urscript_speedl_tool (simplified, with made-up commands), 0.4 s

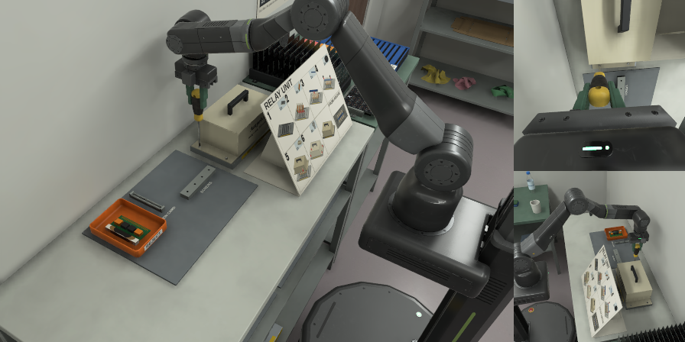R -133 741 1092, 0 100 0, 87 -1 -49, 31. Base. Camera 934, 4 68 74, 100 -5 0

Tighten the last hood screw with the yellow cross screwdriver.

speedl(in_tool([0.000, 0.002, 0.000, 0.00, -0.01, 0.91]), a=5)
rq_move(205)
set_base([0.000, 0.000, 0.000])
